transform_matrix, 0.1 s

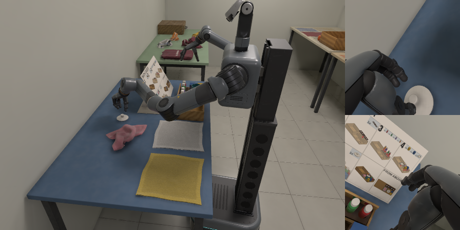R 372 -480 265, 0 0 -100, 100 0 0, 96, tips 17 -13 122, 29 106 123, 6 107 125, -18 107 121. L 710 -1 82, -1 -1 -100, -91 42 0, 42, tips 17 -17 124, 26 -76 125, 6 -76 124, -13 -40 67. Base. Camera 107 1134 789, 20 -83 -52, -97 -24 -1
right matrix: 0.000 1.000 0.000 0.372 1.000 0.000 0.000 -0.480 0.000 0.000 -1.000 0.265; gripper: 0.096; thumb: 0.017 -0.013 0.122; index: 0.029 0.106 0.123; middle: 0.006 0.107 0.125; ring: -0.018 0.107 0.121
left matrix: -0.416 -0.909 -0.005 0.710 -0.909 0.416 -0.006 -0.001 0.007 0.002 -1.000 0.082; gripper: 0.042; thumb: 0.017 -0.017 0.124; index: 0.026 -0.076 0.125; middle: 0.006 -0.076 0.124; ring: -0.013 -0.040 0.067
base: 0.000 0.000 0.000

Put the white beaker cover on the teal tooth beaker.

right matrix: 0.000 1.000 0.000 0.372 1.000 0.000 0.000 -0.479 0.000 0.000 -1.000 0.265
left matrix: -0.416 -0.909 0.002 0.711 -0.909 0.416 -0.006 -0.002 0.005 -0.004 -1.000 0.081
